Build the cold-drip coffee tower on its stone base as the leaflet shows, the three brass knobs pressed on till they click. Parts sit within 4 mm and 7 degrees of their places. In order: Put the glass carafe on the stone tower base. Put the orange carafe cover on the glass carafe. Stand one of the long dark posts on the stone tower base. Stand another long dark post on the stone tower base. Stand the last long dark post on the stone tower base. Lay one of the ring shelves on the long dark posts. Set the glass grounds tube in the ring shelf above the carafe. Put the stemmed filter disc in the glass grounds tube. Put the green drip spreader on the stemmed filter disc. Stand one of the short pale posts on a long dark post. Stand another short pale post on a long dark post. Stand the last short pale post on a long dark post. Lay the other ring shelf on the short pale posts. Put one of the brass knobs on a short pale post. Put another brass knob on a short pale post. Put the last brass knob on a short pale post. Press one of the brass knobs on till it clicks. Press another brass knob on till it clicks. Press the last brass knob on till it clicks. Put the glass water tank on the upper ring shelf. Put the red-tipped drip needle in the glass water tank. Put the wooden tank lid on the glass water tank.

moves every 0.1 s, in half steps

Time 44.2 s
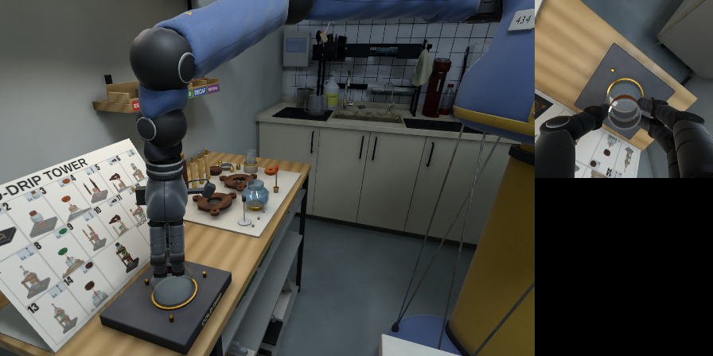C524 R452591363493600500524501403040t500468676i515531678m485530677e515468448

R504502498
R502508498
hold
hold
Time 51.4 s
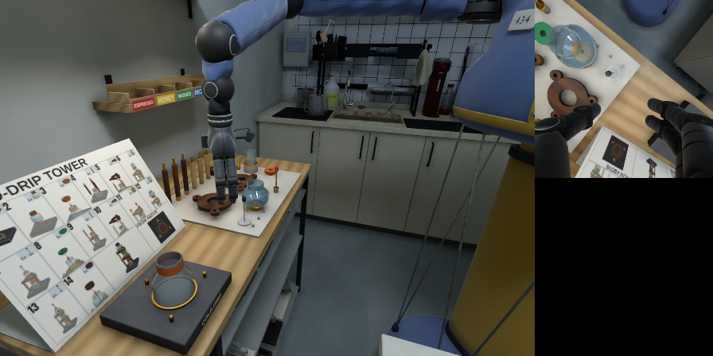C524 R470585425500600501524500403075t500451677i515548678m485548678e517459514

R534500604
R534500606e533492592
R532500606
R534500604500500500500
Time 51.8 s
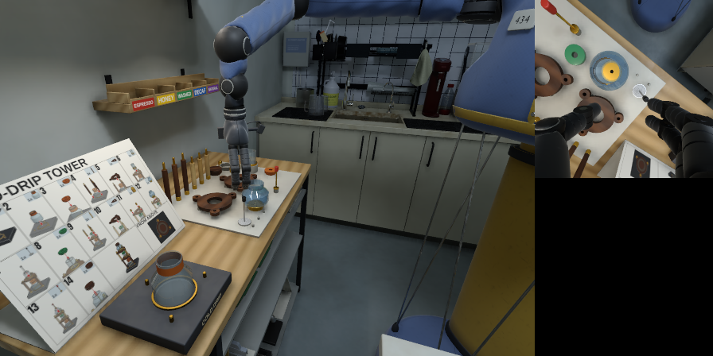C524 R478585450500600501524500403075t500451677i515548678m485548678e524458535

R534502604
R534500606e549502589
R534500606e551496585
R534500604
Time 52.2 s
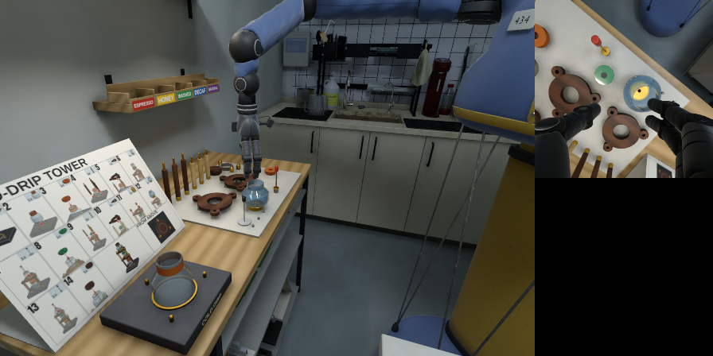C524 R485586473500600500524500403075t500451677i515548678m485548678e535457554

R532500604
R534502606
R534502606
R534502606
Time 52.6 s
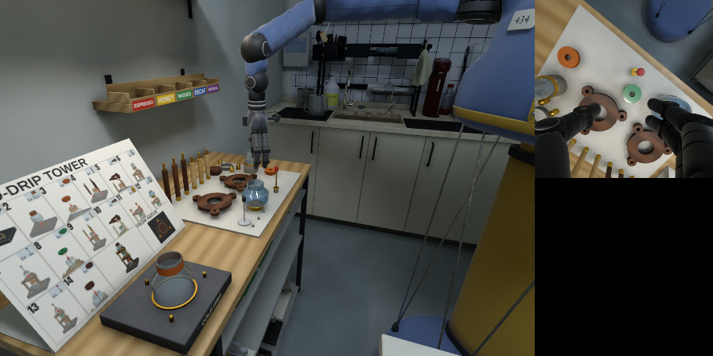C524 R492587495500600500524500403075t500451677i515548678m485548678e549458572

R534502604e570500572
R534502604502500502500e574500570
R532500604e576506567
R532504604e578510565
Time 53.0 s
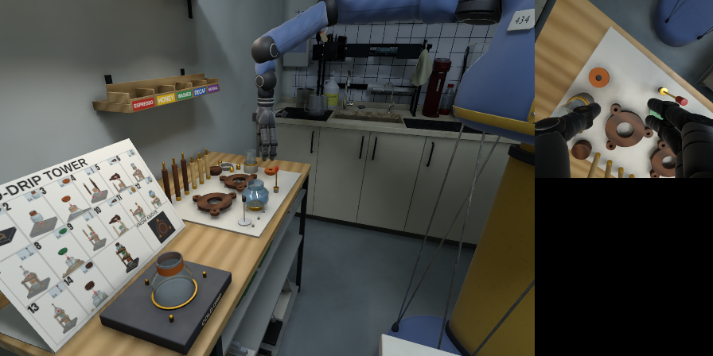C524 R498588518499600501524501403075t500451677i515548678m485548678e565459587

R532514600e573512556
R529528590e561516546
R520546561e531518520
R512558531e504518502
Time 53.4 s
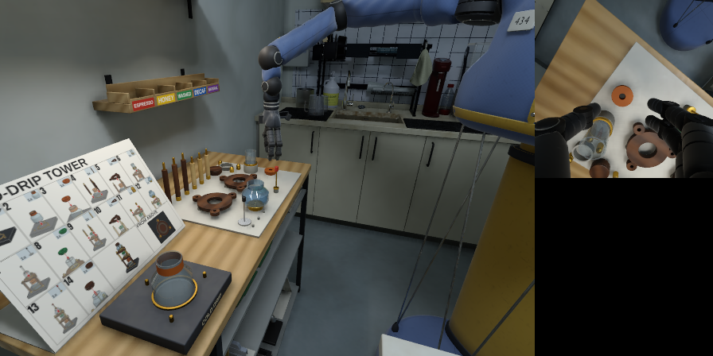C524 R503596534500600501524501403075t500451677i515548678m485548678e577462596

R504550508
R502534500
R502514498
hold
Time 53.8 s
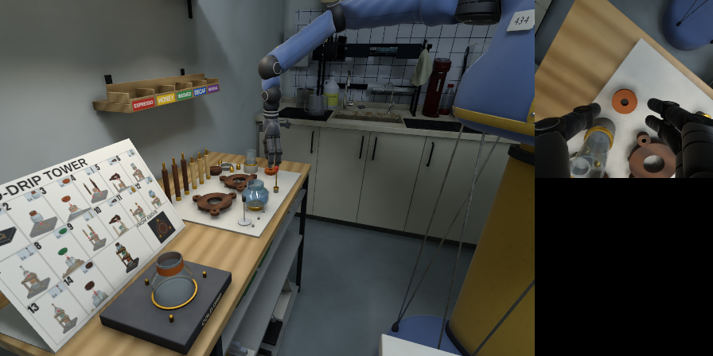C524 R503603535500600501524501403075t500451677i515548678m485548678e576464595

R504496500
hold
hold
hold
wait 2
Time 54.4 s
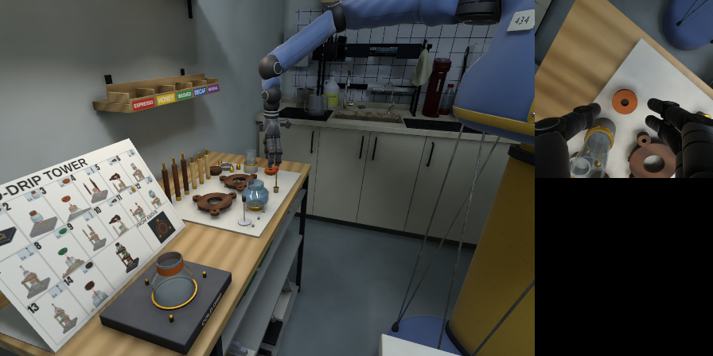C524 R504603535499600501524501403075t500451677i515548678m485548678e576464595

R502496498
hold
R500496498
hold
R502496498
R504498498t500504500i500496500m500496500
R504508498t500505500i500495500m500495500
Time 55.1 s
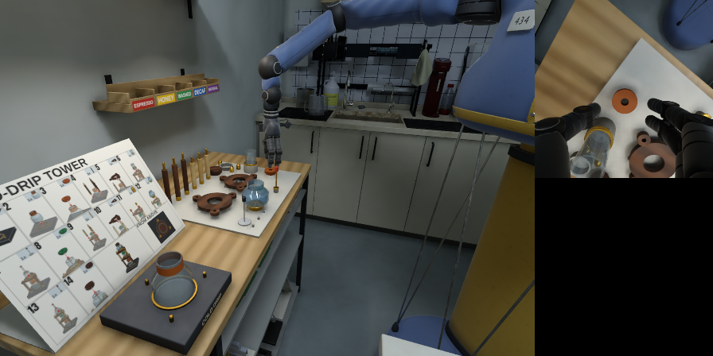C524 R503603535499600501524501403074t500451677i515547678m485547678e576464595

R504520498498502500500t500505500i500495500m500495500
R502530500t500505500i500495500m500495500
R502536500t500505500i500495500m500495500
R502536498t500505500i500495500m500495500
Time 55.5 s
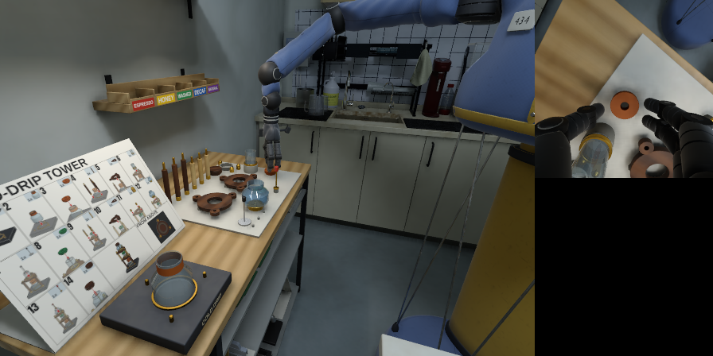C524 R503609535500600500523500403061t500458677i515541678m485541678e574466594

R504532498t500505500i500495500m500495500
R502516498t500505500i500495500m500495500
Rt500506500i500495500m500495500
R502496498t500506500i500495500m500495500
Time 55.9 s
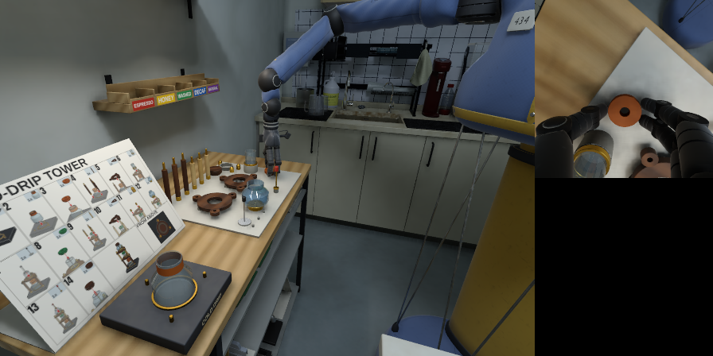C524 R503614535500600500523500403050t500463677i515536678m485535678e573468593

Rt500506500i500495500m500495500
Rt500500499i500499500m500495500
Rt500505498i500497499m500498499
Rt500511497i500492498m500494498
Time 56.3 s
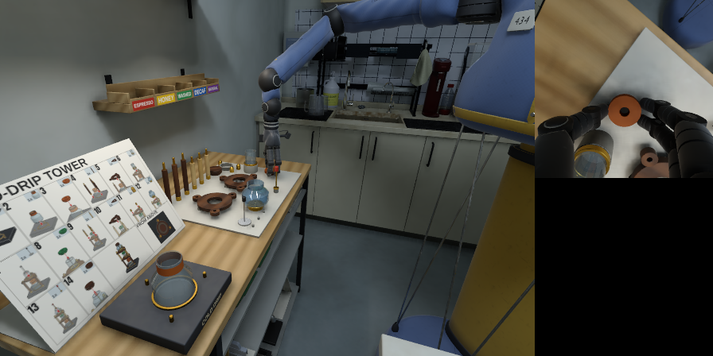C524 R503614535500600500523500403047t500464677i515535678m485532678e573468593

Rt500518495i500488497m500490497
Ri500487497m500489497
Rm500488497
hold
R502494498
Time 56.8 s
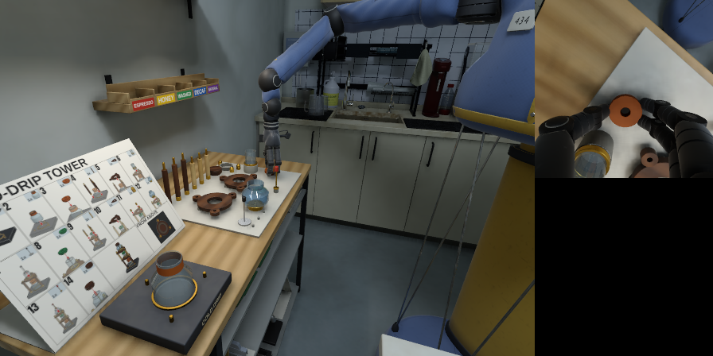C524 R503614535500600500523500403044t500467676i515534678m485533678e573468593

R502480498
R502464498e508486506
R500446492e506484504
R499438488e506484504
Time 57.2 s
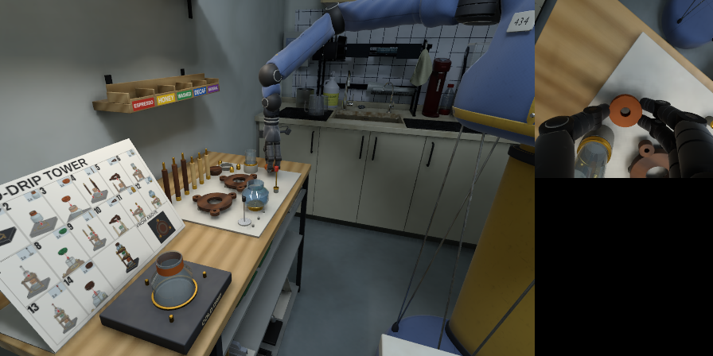C524 R503608534499600500523500403044t500467676i515534678m485533678e575466594

R499444484e502484502
R497458482
R499476488
hold
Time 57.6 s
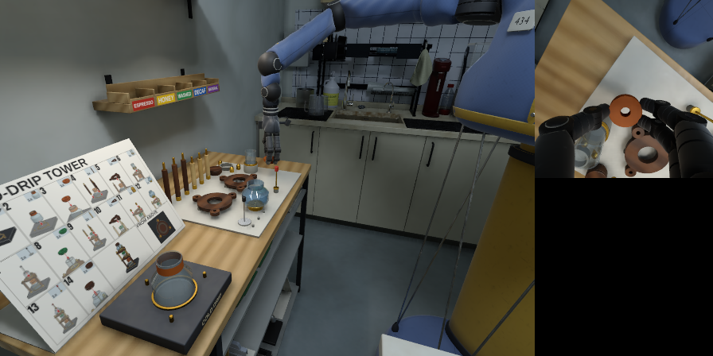C524 R502600532499600500523500403044t500467676i515534678m485533678e575463595

hold
hold
R502496498
hold
R501482490
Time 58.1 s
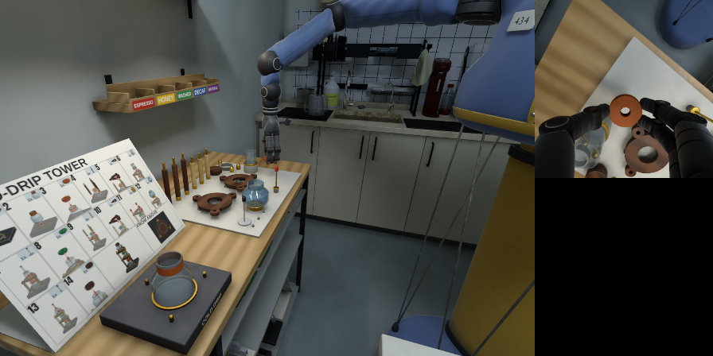C524 R502599532500600500523500403044t500467676i515534678m485533678e575463595

R497460478
R489452453500500502500
R480464423502500502500
R472476400e429490448
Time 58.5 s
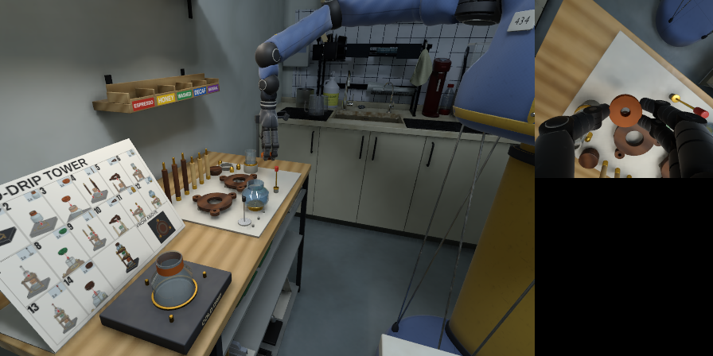C524 R499592520498600500523501403044t500467676i515534678m485533678e570461591

R470484392e422490437
R472484394500500502500e428492436
R474484396e433496438
R476482396e436496436
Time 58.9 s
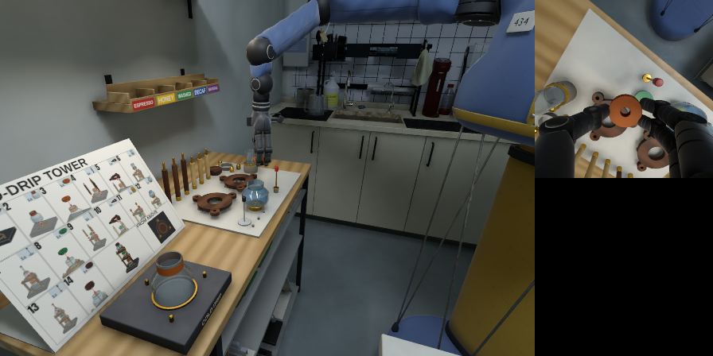C524 R492589498498600501523501403044t500467676i515534678m485533678e554459578

R474484394500500502500e434494430
R472486394500500504500e436494426
R472484394
R474484396
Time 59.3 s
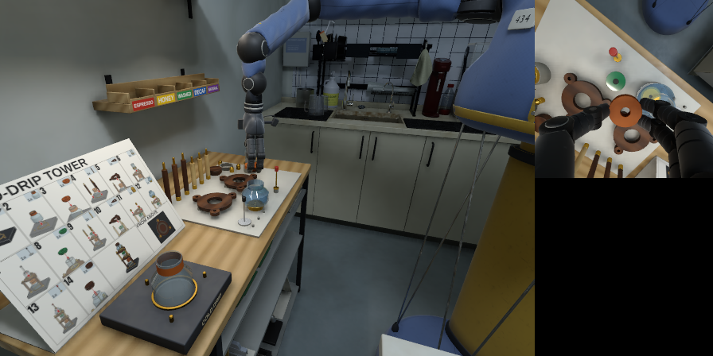C524 R486586476496600501523502403044t500467676i515534678m485533678e540457562

R472484396500500502500
R472484396500500504500
R474484394e451496413
R474484394
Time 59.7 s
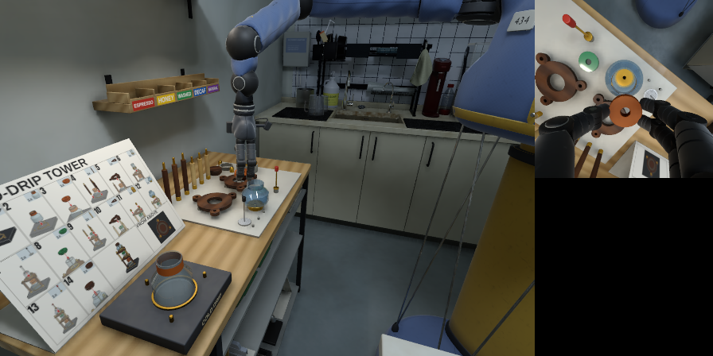C524 R479584454495600501523502403044t500467676i515534678m485533678e529457545

R472484394500500502500
R472482396500500504500
R474486396e463500408
R474484394e466496400
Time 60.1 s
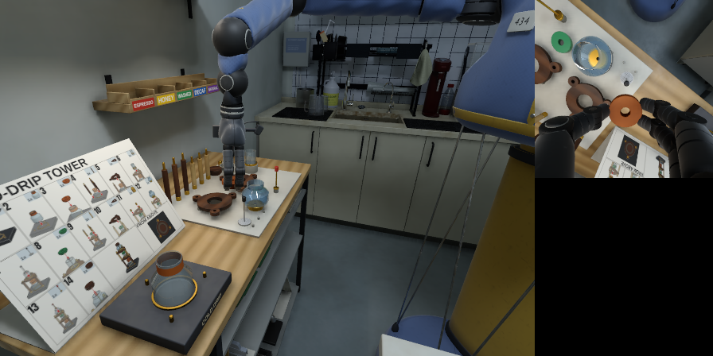C524 R474581436494600501523503403044t500467676i515534678m485533678e520456525

R472482394500500502500
R472486396500500504500
R472482396
R474486396
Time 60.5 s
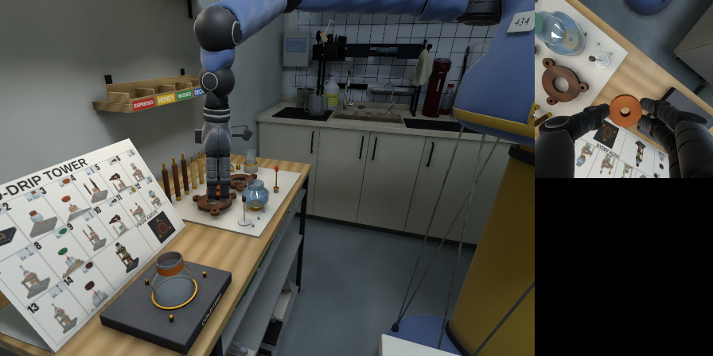C524 R466578411493600501523503403044t500467676i515534678m485533678e515456505

R474484394500498504500e484502391
R474484394e489498387
R474484394500500504500t500515496i500486496
R474486396e499492386
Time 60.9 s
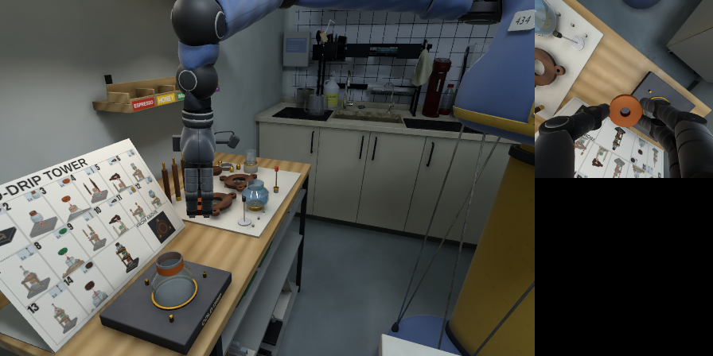C524 R460576389492600502523503403044t500467676i515534678m485532678e512455482

R472482396500500504500e505476378
R472482396e509488376
R474488396500500504500e513508381
R477502415e514524395
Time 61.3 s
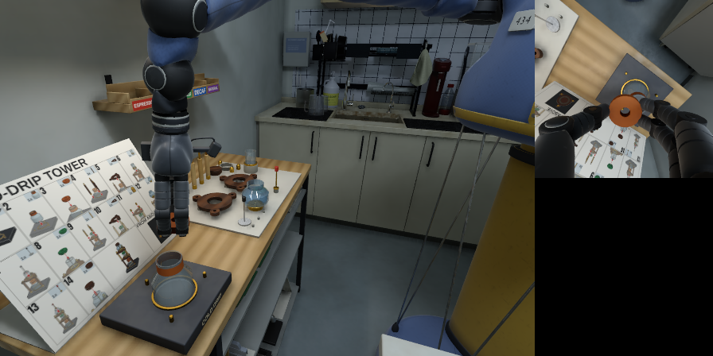C524 R453573368490600502523504403044t500467676i515534678m485532678e513452458

R487530443
R496542472
R499536490
R502522500
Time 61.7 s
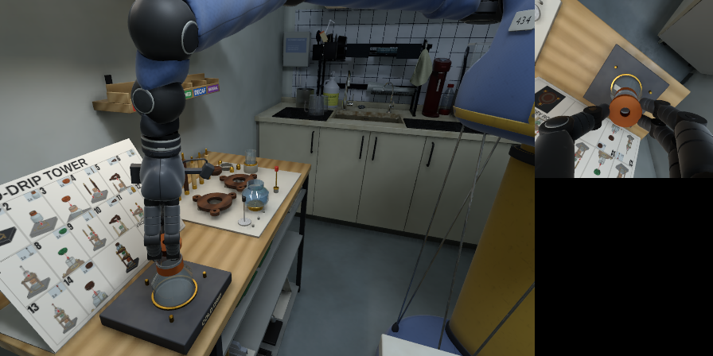C524 R451580362490599502523504403044t500467676i515534678m485532678e515458447

R504510500500500502500
hold
hold
hold
hold
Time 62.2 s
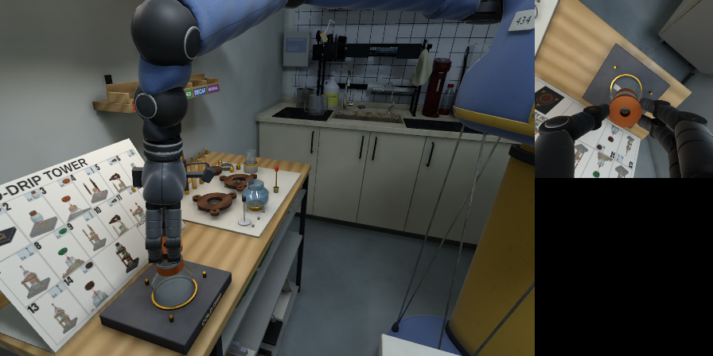C524 R451582362489599502523504403044t500467676i515534678m485532678e515459447

hold
hold
R504496500
hold
R504498500
